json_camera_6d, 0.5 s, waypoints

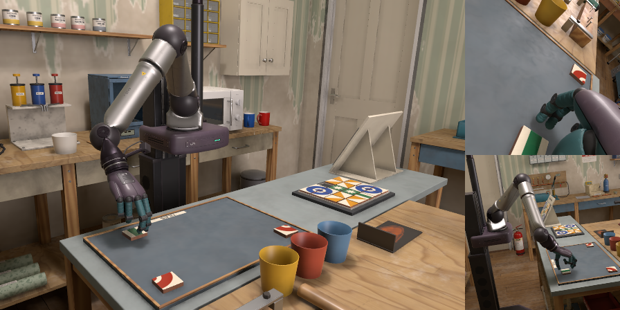R -248 173 956, -2 97 24, 69 19 -70, 56, tips 15 11 124, 24 82 125, 6 82 125, -10 40 66, -21 40 59. Base. Camera 1311, 3 -97 -24
{"arm": {"position": [-0.248, 0.173, 0.956], "rotation": [0.726, -0.148, 0.671, 0.687, 0.188, -0.702], "gripper": 0.056, "thumb": [0.015, 0.011, 0.124], "index": [0.024, 0.082, 0.125], "middle": [0.006, 0.082, 0.125], "ring": [-0.010, 0.040, 0.066], "little": [-0.021, 0.040, 0.059]}, "base": [0.000, 0.000, 0.000]}

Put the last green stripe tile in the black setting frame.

{"arm": {"position": [-0.251, 0.194, 0.960], "rotation": [0.727, -0.148, 0.671, 0.687, 0.188, -0.702], "gripper": 0.041, "thumb": [0.015, 0.020, 0.124], "index": [0.024, 0.074, 0.125], "middle": [0.006, 0.074, 0.125], "ring": [-0.010, 0.039, 0.066], "little": [-0.021, 0.040, 0.058]}, "base": [0.000, 0.000, 0.000]}
